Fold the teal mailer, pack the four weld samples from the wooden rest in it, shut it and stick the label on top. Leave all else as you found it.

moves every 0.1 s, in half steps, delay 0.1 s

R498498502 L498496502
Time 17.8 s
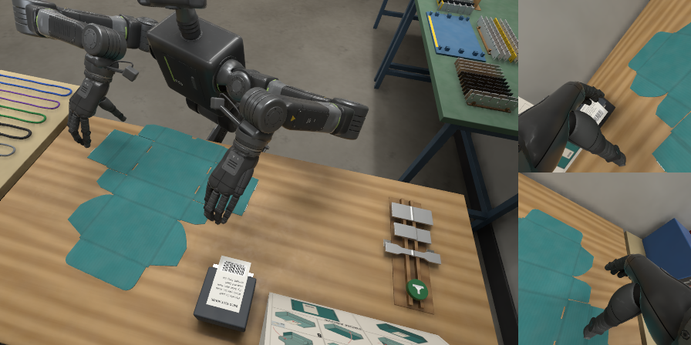C555 R402645379500600500441500419096t515488623i521606624m504606625r487607622l472604602e352606445 L487643329500600500559500581096t515512623i521394624m504394625r487393622l472396602e562629383

R501492504 L499492504
R501480504e504486501 L501480504e503482504
R501464506498500500500e507470507 L501462504498500500500e505462509
R501450506e509458509 L501448506e506438515
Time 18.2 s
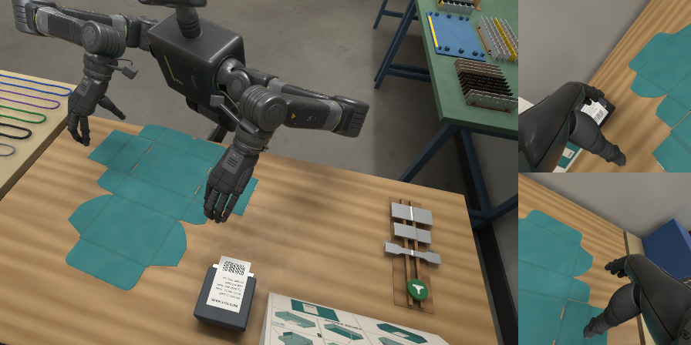C555 R402643379500600500441500419096t515488623i521606624m504606625r487607622l472604602e352605445 L487640329500600500559500581096t515512623i521394624m504394625r487393622l472396602e562628383

R501444506e511454509 L501442506e507424519
R501446504e511454509 L501446504e506428515
R500452502e511454509 L498452500e504436514
R498462500e509462507 L498462500e503450510
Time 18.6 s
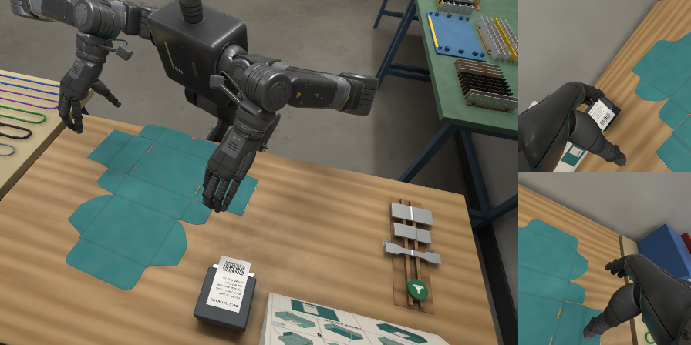C555 R402632380500600500441500419096t515488623i521606624m504606625r487607622l472604602e354595448 L487629330500600500559500581096t515512623i521394624m504394625r487393622l472396602e563613387

R498466500e507466505 L498464500e503456508
R498462500e507464505 L498460500e503452508
R498462502e507462505 L498460502e503450508
R498464502e507462505 L496462503e503452506
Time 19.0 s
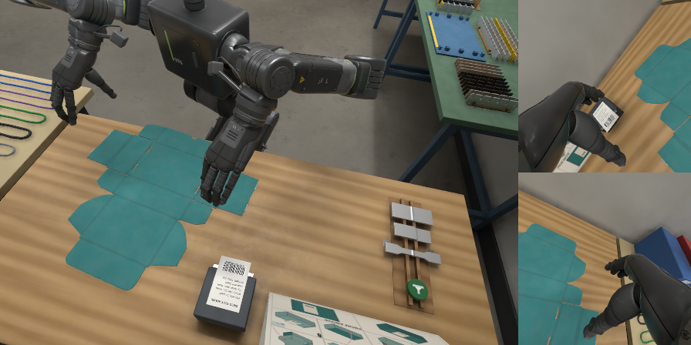C555 R402624379500600500441500419096t515488623i521606624m504606625r487607622l472604602e355588449 L487621329500600500559500581096t515512623i521394624m504394625r487393622l472396602e564601388

R496462503e507462505 L496460503e503450506
R496458501e506460503 L498458500e501448506
R498460500e506460503 L498460500e501450504
R498466500e506462501 L498464500e502456502
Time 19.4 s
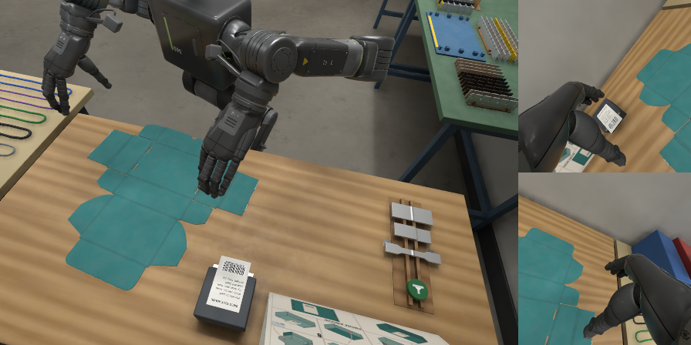C555 R402616379500600500441500419096t515488623i521606624m504606625r487607622l472604602e356580451 L487614329500600500559500581096t515512623i521394624m504394625r487393622l472396602e564590390

R498478500e502470500 L498476500e502466500
L496490501500500500500e502486498
hold
hold
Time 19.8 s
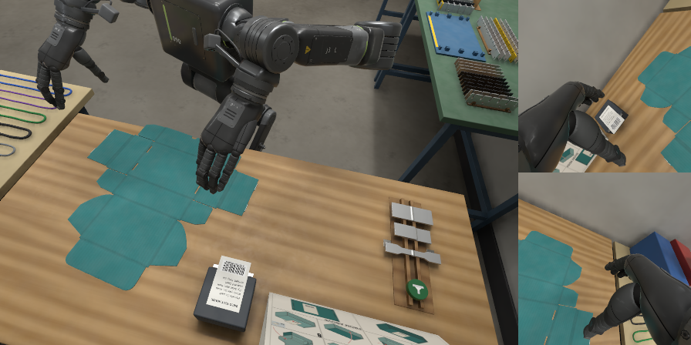C555 R402613379500600500441500419096t515488623i521606624m504606625r487607622l472604602e356574451 L487610329500600500559500581096t515512623i521394624m504394625r487393622l472396602e564583390

hold
R498496502500500500500 L500494502
hold
Lm500502500
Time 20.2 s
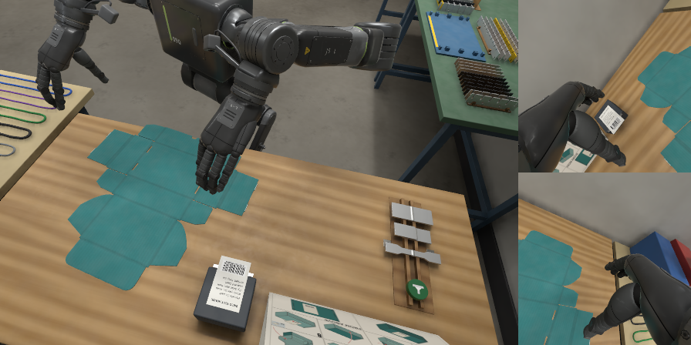C555 R402613379500600500441500419096t515488623i521606624m504606625r487607622l472604602e356574451 L487610329500600500559500581096t515512623i521394624m504394625r487393622l472396602e564583390

Li498500500m500519499r500511501l500502501
Li496500500m500544485r500542494l502524507
Li495500500m502556462r502564467l506554496
Lm502542456r503552448l507562468
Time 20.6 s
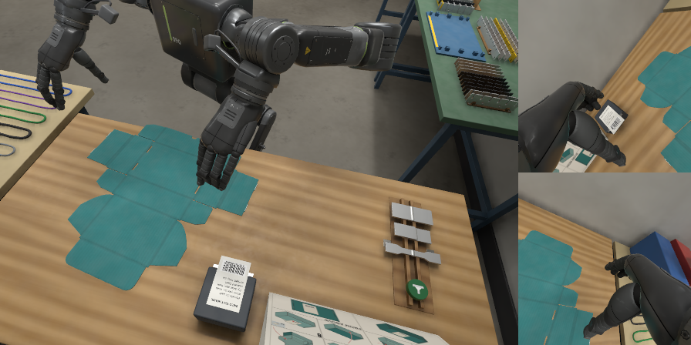C555 R402613379500600500441500419096t515488623i521606624m504606625r487607622l472604602e356574451 L487610329500600500559500581086t515512623i518395624m504426618r487421620l473410608e564583390

Li498500500m502519468r502525453l504539454
Ll502512462
Lm500501493r500500493
Lm500500495r500499497
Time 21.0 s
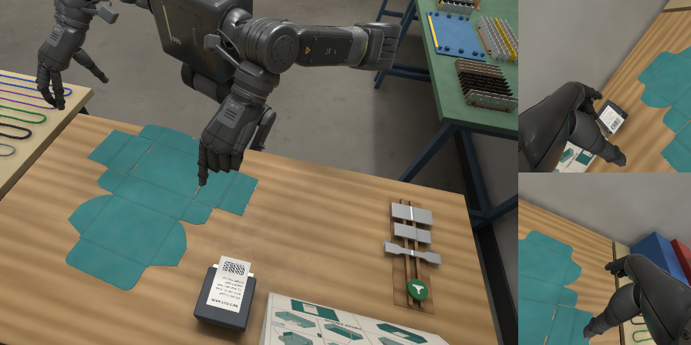C555 R402613379500600500441500419096t515488623i521606624m504606625r487607622l472604602e356574451 L487610329500600500559500581072t515512623i516395624m506457579r490461568l478461563e564583390

Rm500498500 Ll500500498
Ri498500500m500481499r500489501l500498501
Ri496500500m500456485r500458494l502476507
Ri495500500m502444462r502436467l506446496
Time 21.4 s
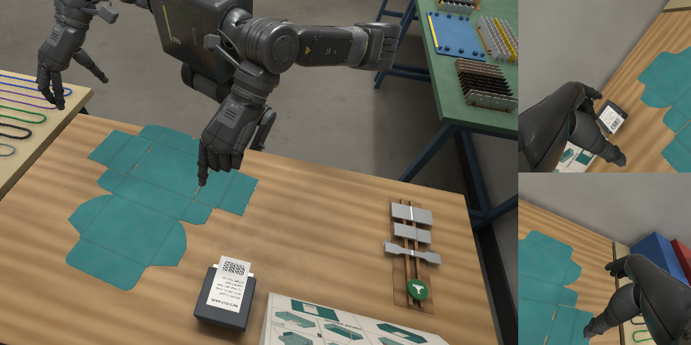C555 R402613379500600500441500419096t515488623i520606624m504595625r487600622l472603603e356574451 L487610329500600500559500581072t515512623i516395624m506456574r490460566l478461560e564583390

Rm502458456r503448447l507438468
Ri498500500m502481468r502475456l504461454
Rl502488462
Rm500498493
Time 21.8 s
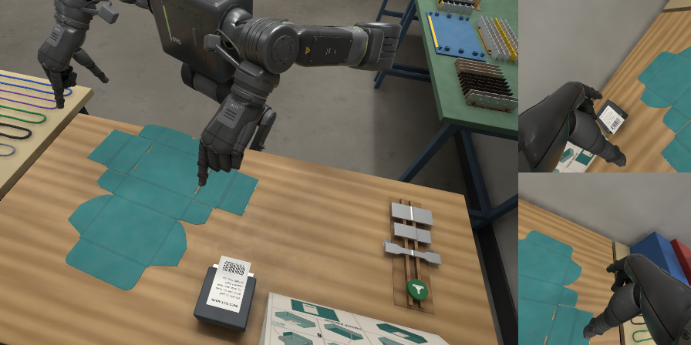C555 R402613379500600500441500419071t515488623i516604624m506544580r490539572l478538570e356574451 L487610329500600500559500581072t515512623i516395624m506456574r490460566l478461560e564583390

Rm500500495r500501495l501500494
Rr500500498l500500498
Rr500500498l500500499 L504502499502502502500
Rr500500498 L509510493504504503500
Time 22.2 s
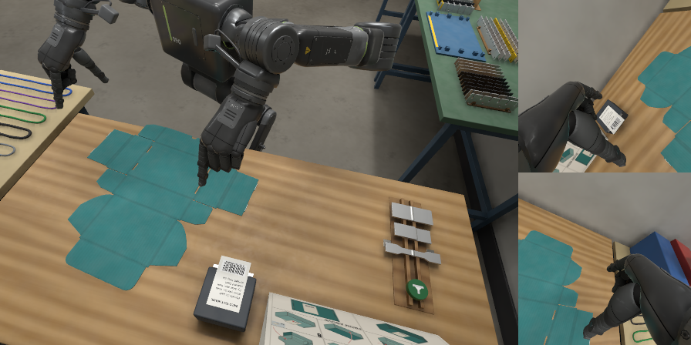C555 R402613379500600500441500419072t515488623i516605624m506544574r490540568l479539560e356574451 L487610329500600500559500581072t515512623i516395624m506456574r490460566l478461560e564583390

Rr500500498 L516520486504506503500
L522532481507510505500e509548493
R498498502r500501499 L521544479509514507500e506564487
L515558478510518511500e502580482
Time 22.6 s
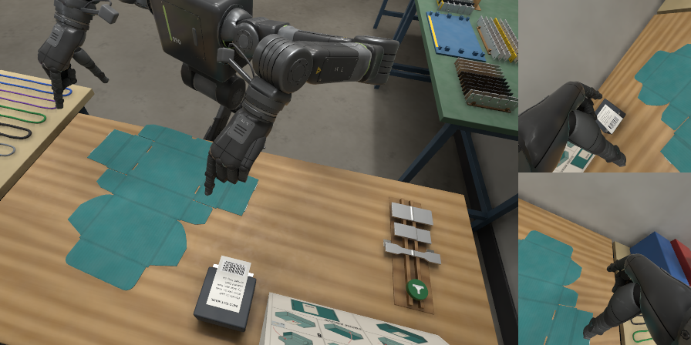C555 R402613379500600500441500419072t515488623i516605624m506544574r490539567l479539560e356574451 L491616326496600505563499577072t515512623i516395624m506456574r490460566l478461560e565590389

L503570477510524511500e492588473
L485578480510532513500e480592468
R498498502 L465586482510538513500e464596460
L444590487508544513500e450596456
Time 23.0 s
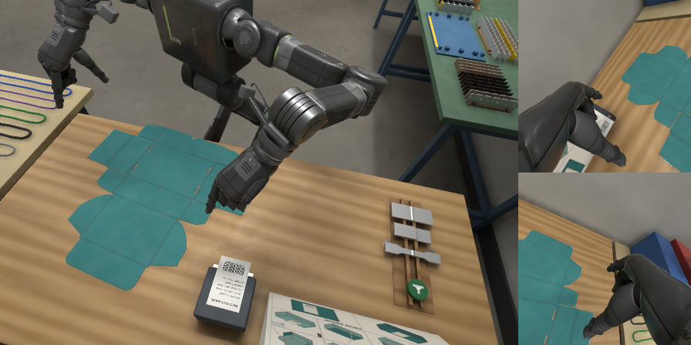C555 R402613379500600500441500419072t515488623i516605624m506544574r490540566l479539560e356574451 L490631321489598513577500564072t515512623i516395624m506456574r490460566l478461560e564608384

L419588495504552514500e433590450
L396582504502558514500e419580448
L377572512496560515500e406568448
L364558522492562515500e396552449
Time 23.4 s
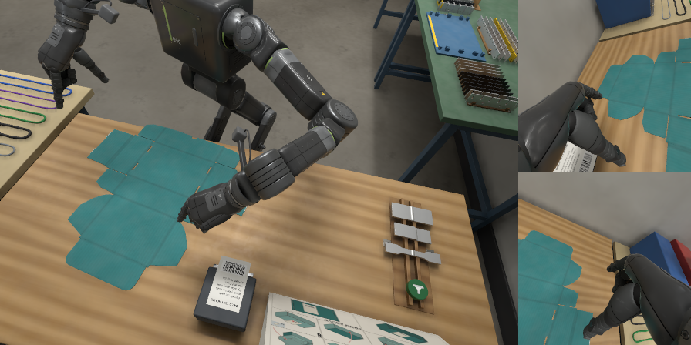C555 R402613379500600500441500419072t515488623i516605624m506544574r490540566l479539560e356574451 L472649320486597521595507531072t515512623i516395624m506456574r490460566l478461560e551626374

L361542531490564513500e391536454
L360530539486564514500e387522456
L366516542483560512500e392510464
L379508544483554510500e399500471
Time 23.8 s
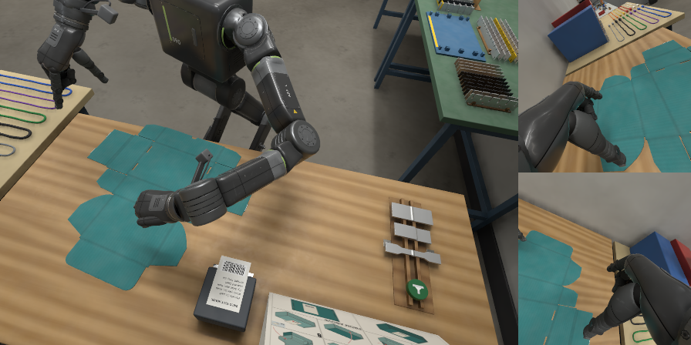C555 R402613379500600500441500419072t515488623i516605624m506544574r490540566l479539560e356574451 L444658326486597520597517485072t515512623i516395624m506456574r490460566l478461560e528635364

L393500542483548508500e408492478
L410496540483542508500e421486484
L428494536485536506500e434486491
L445492527489526506500e449488493
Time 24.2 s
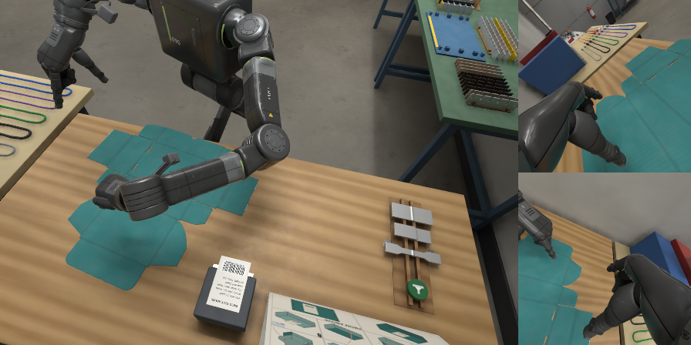C555 R402613379500600500441500419072t515488623i516605624m506544574r490540566l479539560e356574451 L423658334486598513586518452072t515512623i516395624m506456574r490460566l478461560e509633359

L466494519492516503500e467492496
L485496510e486496498
hold
L501498504500500500500
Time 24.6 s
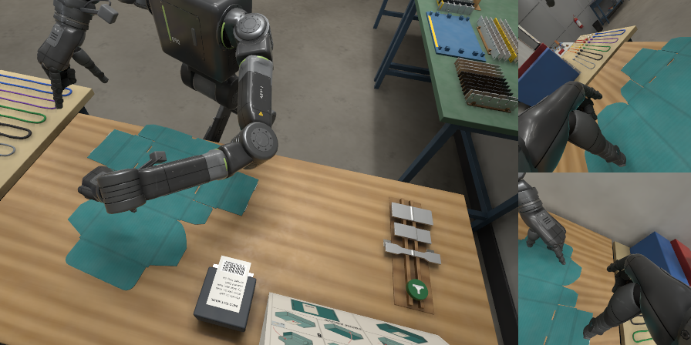C555 R402613379500600500441500419072t515488623i516605624m506544574r490540566l479539560e357574451 L417658337486598510580517443072t515512623i516395624m506456574r490460566l478461560e502631358

hold
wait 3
L499496504
L499494506
hold
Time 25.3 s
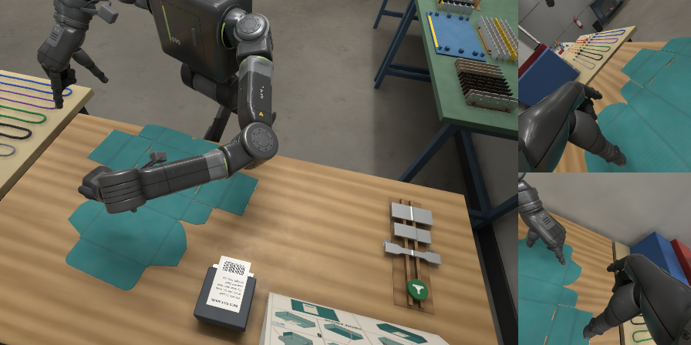C555 R402613379500600500441500419072t515488623i516605624m506544574r490540566l479539560e356574451 L417658337486598510580517443072t515512623i516395624m506456574r490460566l478461560e502632358

hold
hold
hold
R501500504502500498500
R507504505501498494500
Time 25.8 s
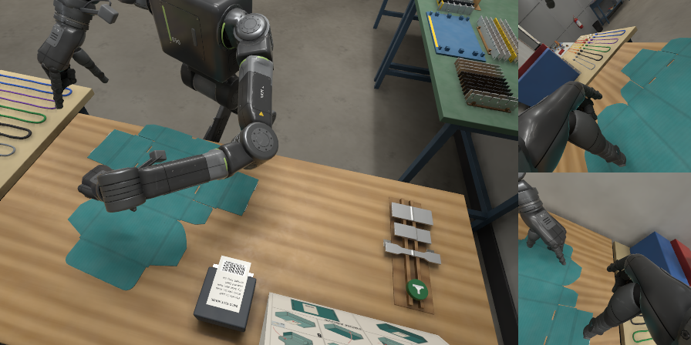C555 R402613379500600500441500419072t515488623i516605624m506544574r490540566l479539560e356574451 L417657337486598510580517443072t515512623i516395624m506456574r490460566l478461560e502631358

R513510506502496486500
R521516507505496479500e490518499
R529522508508494471500e490520499
R540524509509492462500e488524500
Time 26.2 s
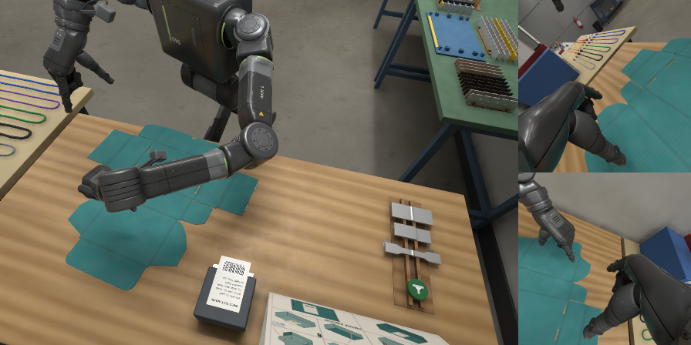C555 R406616380511599503443509418072t515488623i516605624m506544574r490540566l479539560e355576451 L417657337486598510580517443072t515512623i516395624m506456574r490460566l478461560e502631358

R546524512510492454500e482536500
R554518515511494448500e478542503
R559514516512494440500e476552503
R563502518513496432500e475554507
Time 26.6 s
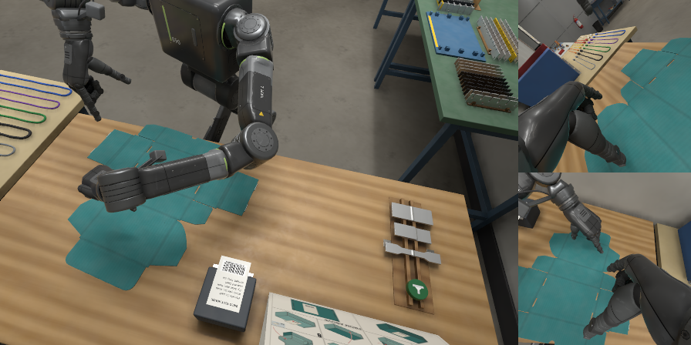C555 R417620382542590512455532417072t515488623i516605624m506544574r490540566l479539560e352583451 L417657337486598510580517443072t515512623i516395624m506456574r490460566l478461560e502631358

R565488516514500423500e473562510
R558472512515504417500e473564512
R549456508514508411500e474568518
R533440502518514405500e473576524
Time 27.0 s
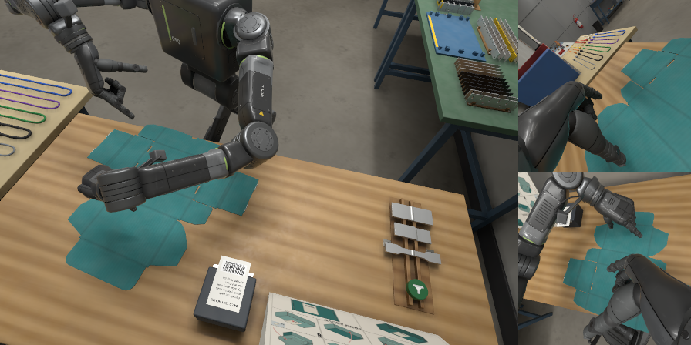C555 R431616385582554519480559422072t515488623i516605624m506544574r490540566l479539560e347594453 L417657337486598510580517443072t515512623i516395624m506456574r490460566l478461560e502631358

R511424490519520401500e475580527
R481418478523526396500e478586531
R447416465525532396500e482584533
R411424451530540391500e483586543
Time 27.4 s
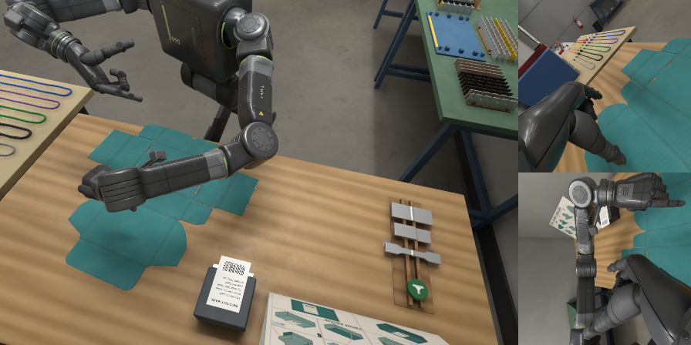C555 R433598381599486508515572432072t515488623i516605624m506544574r490540566l479539560e342609458 L417657337486598510580517443072t515512623i516395624m506456574r490460566l478461560e502631358

R375442440536546390500e486586548
R340472436540550394500e491584554
R310510436544554393500e495584557
R293552443549558397500e498578563
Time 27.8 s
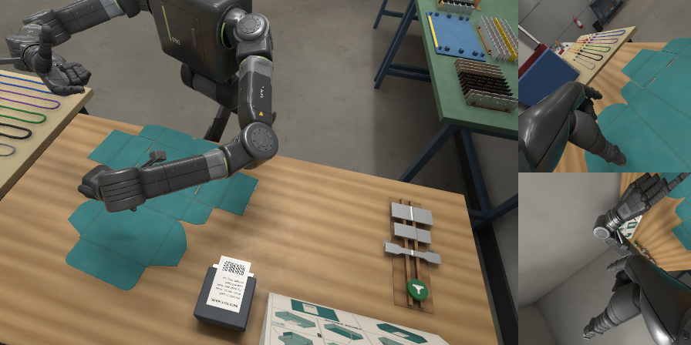C555 R404587366559426467547564439072t515488623i516605624m506544574r490540566l479539560e339626467 L417657337486598510580517443072t515512623i516395624m506456574r490460566l478461560e502631358

R284600456557558400500e503574566
R287640476562558403500 L500498502
R304664498563558411500e508556561
R330664510562554419500e506540546
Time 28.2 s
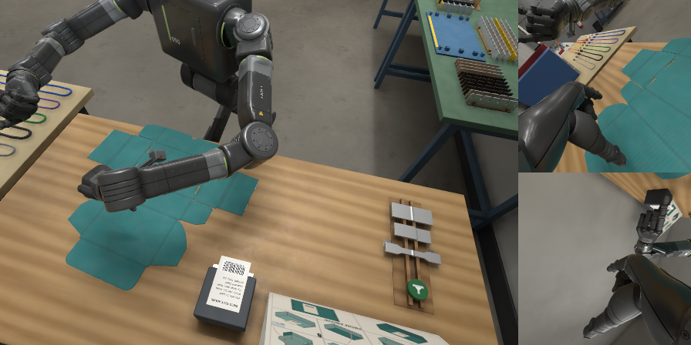C555 R358609357484433427562550440072t515488623i516605624m506544574r490540566l479539560e339640481 L416657337486598510580517443072t515512623i516395624m506456574r490460566l478461560e502631358

R367642514557546428500e505522524
R397608512554538434500e502504500
R418586509552532437500e498488484
R439578514550526433500e495480476
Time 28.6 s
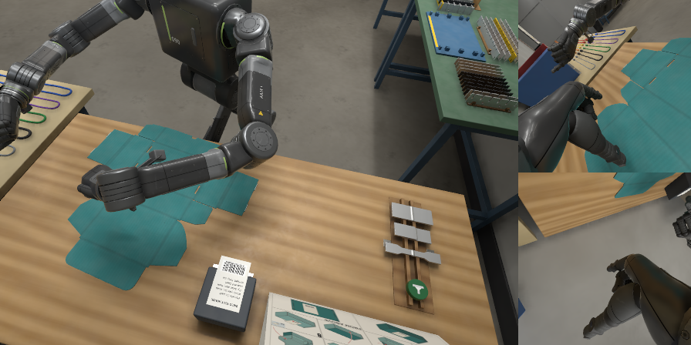C555 R329638359439485423567542439072t515488623i516605624m506544574r490540566l479539560e339645487 L416657337486598510580517443072t515512623i516395624m506456574r490460566l478461560e502631358

R457574524549526429500e495478478
R474572536549522427500
R493564541545520427500
R510552547543516430500
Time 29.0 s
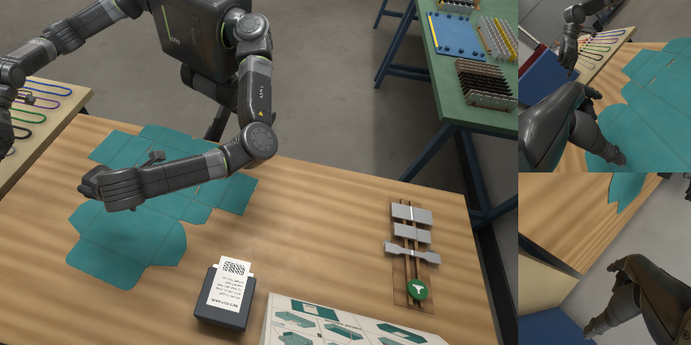C555 R321657364434543438574528439072t515488623i516605624m506544574r490540566l479539560e338641483 L416657337486598510580517443072t515512623i516395624m506456574r490460566l478461560e502631358

R524536547542512434500
R533520548538508438500e494478485
R538508545535504443500e494478487
R538496543531502447500e496480488
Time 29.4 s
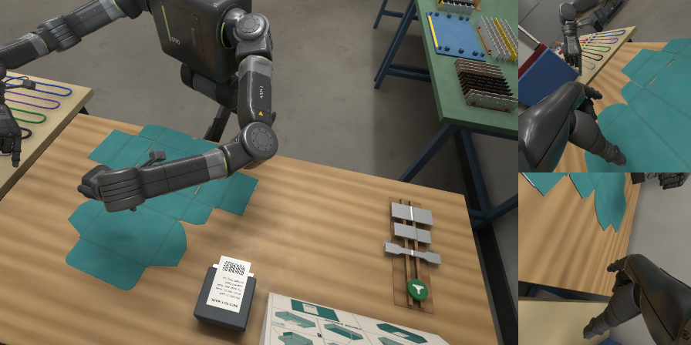C555 R327665375459582461578510439072t515488623i516605624m506544574r490540566l479539560e337637481 L416657337486598510580517443072t515512623i516395624m506456574r490460566l478461560e502631358

R540488541528500450500e498484488
R537480539524498454500e499486490
R533478536521496461500e499488490
R530474530518494467500e499488490
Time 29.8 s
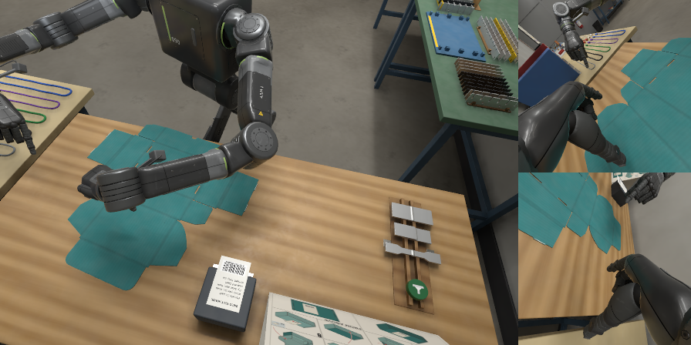C555 R336664383490597478580495440072t515488623i516605624m506544574r490540566l479539560e337634479 L416657337486598510580517443072t515512623i516395624m506456574r490460566l478461560e502631358

R526476527514494472500e499490492
R521476523513496476500
R515478518510496483500
R512484515506496487500
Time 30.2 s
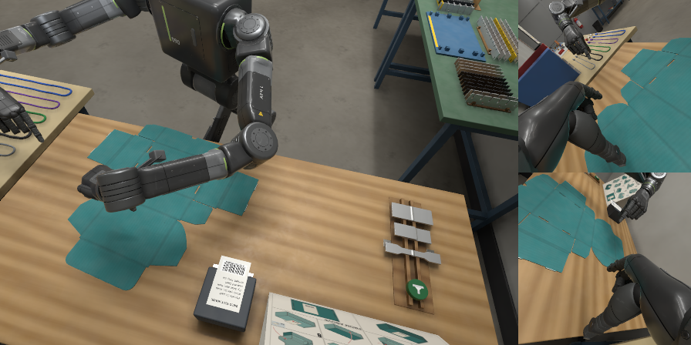C555 R341659389509599487580485442072t515488623i516605624m506544574r490540566l479539560e336632478 L416657337486598510580517443072t515512623i516395624m506456574r490460566l478461560e502632358

R507490509503498492500
R505494505
hold
hold
hold
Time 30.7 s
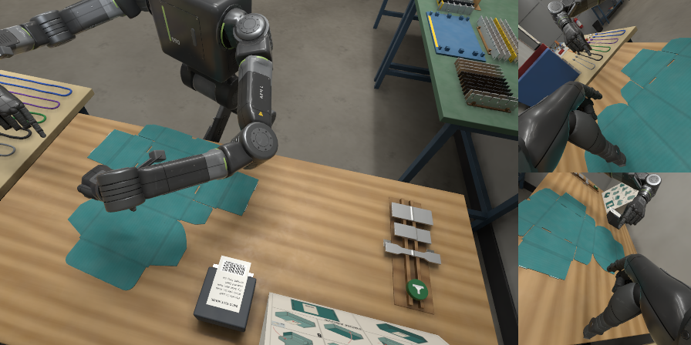C555 R343657390514598490580483442072t515488623i516605624m506544574r490540566l479539560e336632478 L416657337486598510580517443072t515512623i516395624m506456574r490460566l478461560e502632358

hold
hold
R503496504
hold
hold
R500498502
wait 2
B495502507
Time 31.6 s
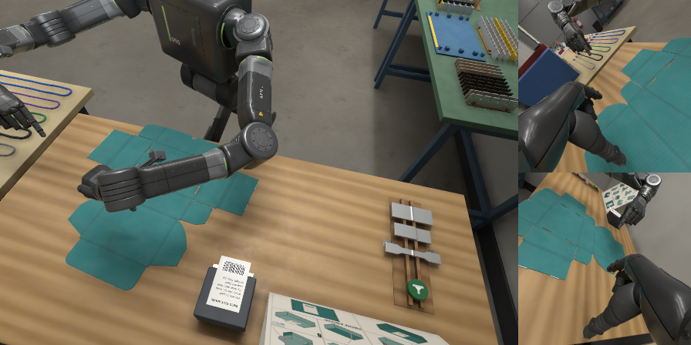C555 R343657390514598490580483442072t515488623i516605624m506544574r490540566l479539560e336632478 L416657337486598510580517443072t515512623i516395624m506456574r490460566l478461560e502632358

B483505522
B469509539
B458513553
B453514559
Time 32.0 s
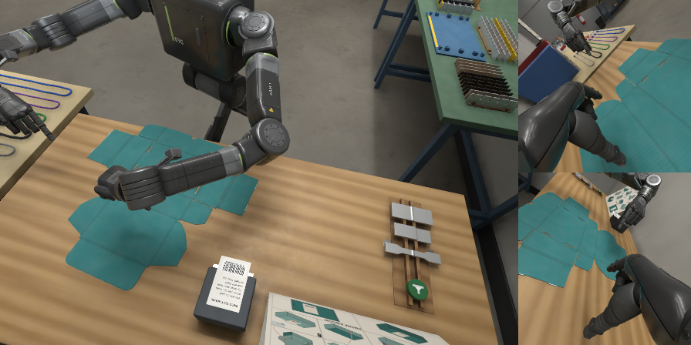C555 R352658387515598491583482447072t515488623i516605624m506544574r490540566l479539560e341632475 L429658339486599510584517448072t515512623i516395624m506456574r490460566l478461560e515632365

B454513557
B461511548
B475507532
B490503514
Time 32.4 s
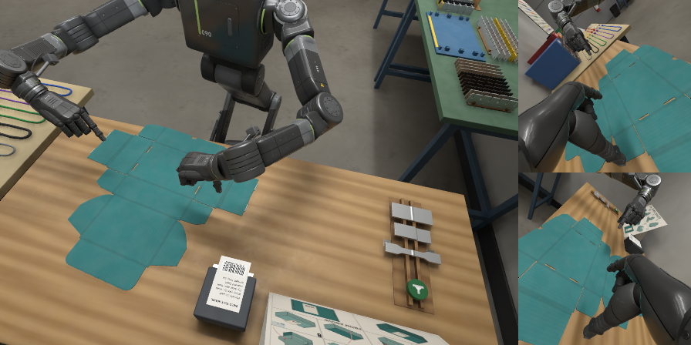C555 R386656385515599493591483462072t515488623i516605624m506544574r490540566l479539560e359632468 L470657350483598507591518462072t515512623i516395624m506456574r490460566l478461560e548632389

hold
hold
hold
hold
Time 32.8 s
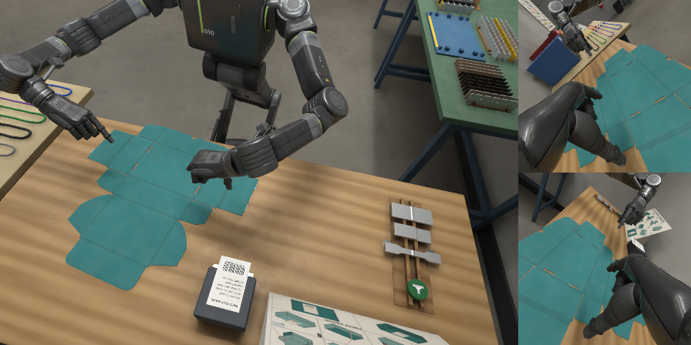C555 R388658383516598494592482464072t515488623i516605624m506544574r490540566l479539560e361632467 L473657351484599507592517465072t515512623i516395624m506456574r490460566l478461560e551632392

hold
hold
hold
hold
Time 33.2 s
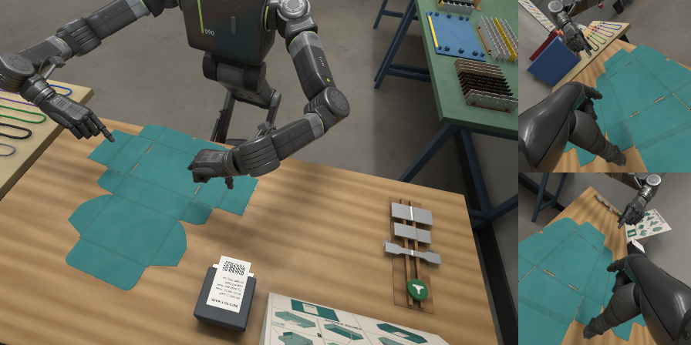C555 R389657384516598493592483464072t515488623i516605624m506544574r490540566l479539560e361632467 L474657351484598506592517465072t515512623i516395624m506456574r490460566l478461560e552632392

R492532489t500505501i500495501 L494532489t500495501i500505501
R489564477t500511501i500489501 L491564477t500489501i500511501
R484592468t500511501i500489501 L486590468t500489501i500511501
R483596464t500511500i499487496 L483596464t500489500i499513496
